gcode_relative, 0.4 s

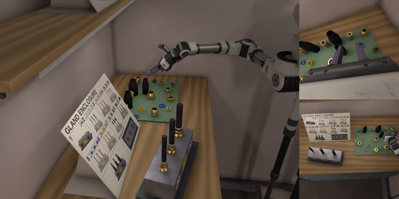R 888 -183 124, 77 2 -64, 2 -100 -1, 39. Base. Camera 563 1127 708, 22 -84 -49, -97 -24 -1

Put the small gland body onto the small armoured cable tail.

G91 G1 X64.3 Y-56.1 Z-26.2 A0.3 B7.8 C-7.5 S39.0
